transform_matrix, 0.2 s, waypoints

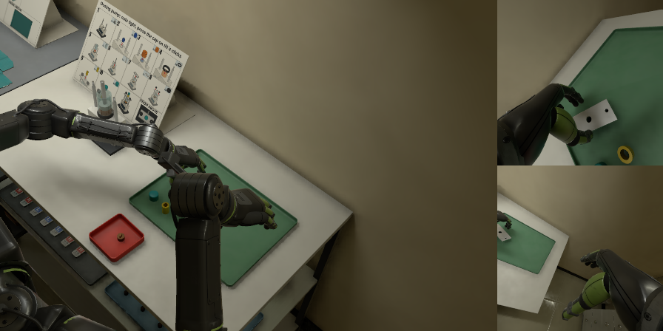R 418 -326 1227, 0 0 -100, 100 0 0, 96, tips 15 -12 123, 21 106 124, 4 106 125, -13 107 122, -28 104 102. L 609 69 858, 0 0 -100, -98 18 0, 58, tips 15 -10 124, 24 -83 125, 7 -83 125, -10 -41 66, -21 -39 59. Base. Camera 9 -709 2017, 50 46 -74, 75 -65 11
right matrix: 0.001 1.000 -0.002 0.418 1.000 -0.001 0.002 -0.326 0.002 -0.002 -1.000 1.227; gripper: 0.096; thumb: 0.015 -0.012 0.123; index: 0.021 0.106 0.124; middle: 0.004 0.106 0.125; ring: -0.013 0.107 0.122; little: -0.028 0.104 0.102
left matrix: -0.183 -0.983 -0.003 0.609 -0.983 0.183 0.003 0.069 -0.003 0.004 -1.000 0.858; gripper: 0.058; thumb: 0.015 -0.010 0.124; index: 0.024 -0.083 0.125; middle: 0.007 -0.083 0.125; ring: -0.010 -0.041 0.066; little: -0.021 -0.039 0.059
base: 0.000 0.000 0.000

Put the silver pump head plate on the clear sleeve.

right matrix: 0.001 1.000 -0.003 0.418 1.000 -0.001 0.001 -0.326 0.001 -0.003 -1.000 1.227
left matrix: -0.200 -0.980 -0.004 0.607 -0.980 0.200 0.004 0.070 -0.003 0.005 -1.000 0.855; thumb: 0.015 -0.009 0.124; ring: -0.010 -0.040 0.066
